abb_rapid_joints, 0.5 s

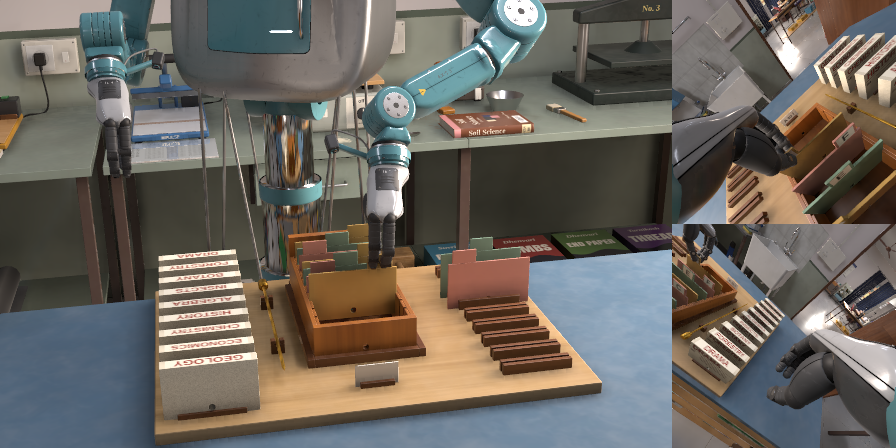R joints 11 12 -23 111 17 -78 -1, 422 -111 242, 0 0 -100, 87 49 0, 25, tips 15 27 125, 21 66 125, 4 67 125. L joints 19 47 -51 95 10 -56 78, 432 313 133, 2 -8 -100, -92 -38 2, 0, tips 16 -40 124, 20 -54 124, 4 -52 123. Torso joints 580. Base. Camera 1687 703 690, -88 -32 -36, -33 94 -3
T_ROB_R: MoveAbsJ [10.8,12.2,-22.8,111.1,17.2,-78.1,-0.6], vmax, fine, tool0;
T_ROB_R: g_MoveTo 24.7;
T_ROB_R: Set_thumb [14.8,27.0,124.7];
T_ROB_R: Set_index [21.1,66.4,125.2];
T_ROB_R: Set_middle [4.2,67.0,125.2];
T_ROB_L: MoveAbsJ [18.5,47.3,-50.9,95.3,9.7,-56.1,78.1], vmax, fine, tool0;
T_ROB_L: g_MoveTo 0.0;
T_ROB_L: Set_thumb [15.5,-40.1,124.0];
T_ROB_L: Set_index [20.2,-53.7,124.4];
T_ROB_L: Set_middle [4.2,-52.2,123.3];
Set_torso [580.0];
Set_base [0.0,0.0,0.0];

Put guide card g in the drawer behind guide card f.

T_ROB_R: g_MoveTo 25.2;
T_ROB_R: Set_thumb [15.1,26.4,123.9];
T_ROB_R: Set_index [21.1,66.6,125.1];
T_ROB_R: Set_middle [4.2,67.3,124.9];
T_ROB_L: MoveAbsJ [17.9,45.6,-51.1,92.0,8.0,-53.7,78.4], vmax, fine, tool0;
T_ROB_L: Set_thumb [15.4,-42.8,123.1];
T_ROB_L: Set_index [20.2,-51.6,123.4];
T_ROB_L: Set_middle [4.2,-52.1,124.2];
Set_base [0.1,-0.1,0.0];
